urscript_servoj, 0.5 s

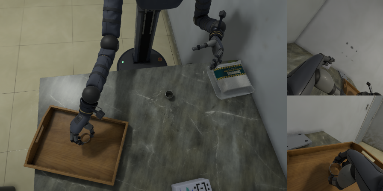R joints 45 10 14 59 164 56 -126, 755 -432 69, 45 15 -88, 48 -87 10, 38, tips 15 22 124, 21 74 125, 4 76 125, -13 70 122, -28 72 109. L joints -4 16 2 135 -133 39 -124, 486 128 264, 42 -90 -9, -89 -39 -23, 96, tips 15 12 123, 21 -106 124, 4 -106 125, -13 -107 122, -28 -104 102. Torso joints 777. Camera 887 -264 899, -35 14 -93, 14 99 9
servoj([0.7881, 0.1709, 0.2468, 1.0329, 2.8590, 0.9852, -2.2031]) # right
rq_move(153) # right
set_thumb([0.015, 0.022, 0.124]) # right
set_index([0.021, 0.074, 0.125]) # right
set_middle([0.004, 0.076, 0.125]) # right
set_ring([-0.013, 0.070, 0.122]) # right
set_little([-0.028, 0.072, 0.109]) # right
servoj([-0.0680, 0.2744, 0.0270, 2.3626, -2.3252, 0.6781, -2.1610]) # left
rq_move(0) # left
set_thumb([0.015, 0.012, 0.123]) # left
set_index([0.021, -0.106, 0.124]) # left
set_middle([0.004, -0.106, 0.125]) # left
set_ring([-0.013, -0.107, 0.122]) # left
set_little([-0.028, -0.104, 0.102]) # left
set_torso([0.777])

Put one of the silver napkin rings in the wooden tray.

servoj([0.8895, 0.2013, 0.2309, 0.6972, 2.8131, 0.7514, -2.1293]) # right
rq_move(192) # right
set_thumb([0.015, 0.035, 0.121]) # right
set_index([0.021, 0.068, 0.124]) # right
set_middle([0.004, 0.070, 0.124]) # right
set_ring([-0.013, 0.069, 0.122]) # right
servoj([-0.0659, 0.2743, 0.0257, 2.3614, -2.3257, 0.6789, -2.1605]) # left
